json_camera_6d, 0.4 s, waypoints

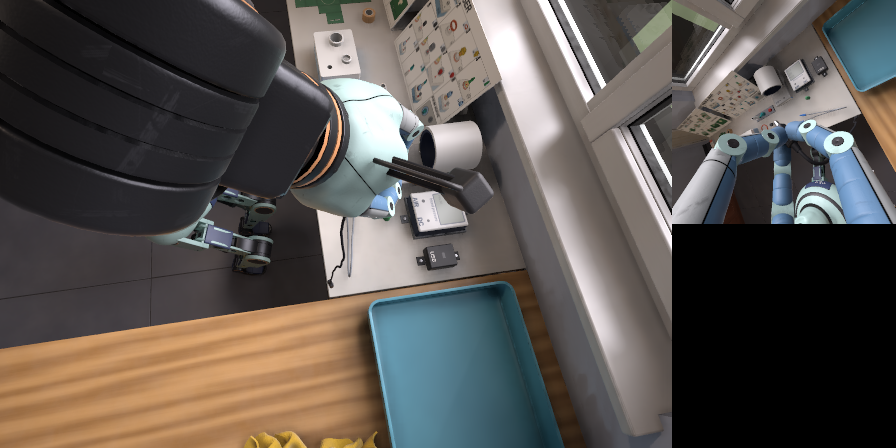R 50 -57 332, 45 -5 89, -69 62 38, 3, tips 0 -4 145, 10 4 147, -12 5 147. Base. Camera 913, 3 -33 -94
{"arm": {"position": [0.050, -0.057, 0.332], "rotation": [0.572, 0.783, -0.245, -0.686, 0.620, 0.381], "gripper": 0.003, "thumb": [0.000, -0.004, 0.145], "index": [0.010, 0.004, 0.147], "middle": [-0.012, 0.005, 0.147]}, "base": [0.000, 0.000, 0.000]}

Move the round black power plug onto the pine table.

{"arm": {"position": [-0.050, 0.057, 0.319], "rotation": [0.373, 0.855, -0.361, -0.734, 0.510, 0.449], "gripper": 0.000, "thumb": [0.000, 0.000, 0.142], "index": [-0.013, -0.002, 0.133], "middle": [0.009, -0.002, 0.134]}, "base": [0.000, 0.000, 0.000]}
